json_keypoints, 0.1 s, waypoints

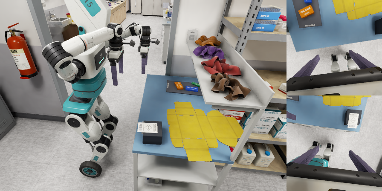R 311 -201 1142, 1 0 -100, 0 -100 0, 128. L 429 88 1069, 1 0 -100, 0 -100 0, 128. Base. Camera 544 -1022 1621, -9 81 -58, 99 12 2
{"right": {"points": [310.6, -201.0, 1261.9, 311.3, -127.0, 1141.9, 311.3, -275.0, 1141.9]}, "left": {"points": [428.7, 88.4, 1188.9, 429.4, 14.4, 1068.9, 429.3, 162.4, 1068.9]}, "base": [0.0, 0.0, 0.000]}

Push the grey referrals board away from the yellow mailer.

{"right": {"points": [314.0, -201.1, 1260.7, 314.2, -127.1, 1140.7, 314.1, -275.1, 1140.7]}, "left": {"points": [432.3, 88.5, 1187.3, 432.5, 14.5, 1067.3, 432.3, 162.5, 1067.2]}, "base": [25.0, 0.0, -0.001]}
